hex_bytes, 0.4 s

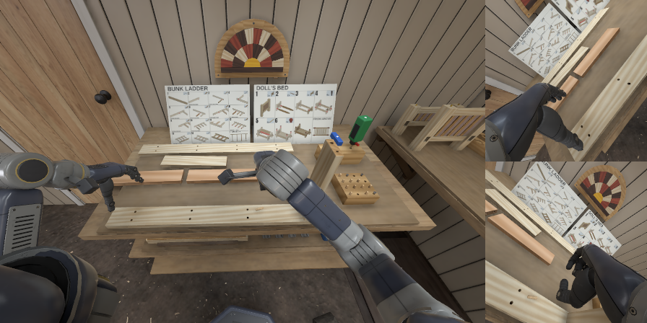R 57 408 353, 6 98 19, -7 -19 98, 12, tips 17 28 107, 18 65 108, 6 44 74, -10 40 66, -21 39 60. L -354 439 322, 0 100 0, -32 0 -95, 96, tips 15 9 124, 21 -103 125, 4 -102 126, -12 -103 121, -28 -102 103. Base. Head 10 44. Camera 1417, 0 69 72, 100 0 0

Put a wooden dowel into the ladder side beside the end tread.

85069FBF995C68B7FBEA77FF81B7F27FA7EB7FA8007FF7F18008008008098007F2800800800800800800000800800800800800800800800800800800800800800800800800800800800
